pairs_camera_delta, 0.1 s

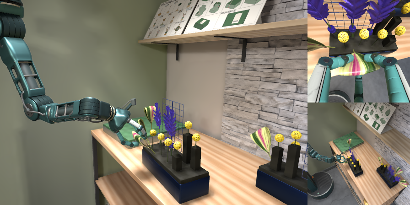R -55 144 850, 70 66 27, -5 42 -91, 31, tips 0 -22 150, 20 11 151, -22 13 151. Base. Camera 489, 1 -98 -21

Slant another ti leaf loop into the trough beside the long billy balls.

position x=-5 y=-3 z=-2 rotation rx=+0.1 ry=+0.0 rz=+0.2 grip=+3 thumb thumb_x=+0 thumb_y=-2 thumb_z=+0 index index_x=+2 index_y=+1 index_z=+0 middle middle_x=-1 middle_y=+0 middle_z=+0 | base forward=+0 left=+0 turn_left=+0.0
